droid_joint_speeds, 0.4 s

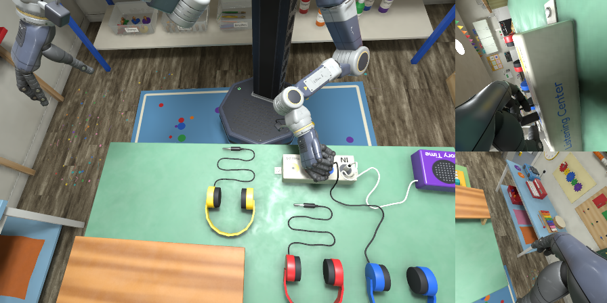R joints -27 96 45 56 -67 -92 2, 654 -194 367, 0 0 -100, 91 -41 0, 96, tips 15 -12 123, 21 106 124, 4 106 125, -13 107 122, -28 104 102. L joints 73 29 -90 100 -38 -80 2, 472 425 60, -7 90 -44, -100 -7 1, 14, tips 16 -26 107, 17 -67 108, 6 -44 68, -10 -41 60, -21 -39 54. Torso joints 522. Base. Camera 786 325 765, -31 -27 -91, -45 89 -11

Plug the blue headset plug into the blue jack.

[0.00, 0.00, 0.00, 0.00, 0.00, 0.00, 0.00, 0.00, 0.000, 0.000, 0.000, 0.000, 0.000, 0.000, 0.000, 0.000, 0.000, 0.000, 0.000, 0.000, 0.000, 0.000, 0.000, -0.04, 0.08, 0.11, 0.19, 0.12, -0.09, -0.05, 0.86, 0.000, 0.000, 0.000, 0.000, 0.000, 0.000, 0.000, 0.000, 0.011, 0.000, 0.007, 0.010, 0.002, 0.000, 0.003, -0.001, 0.000, 0.000, 0.000]
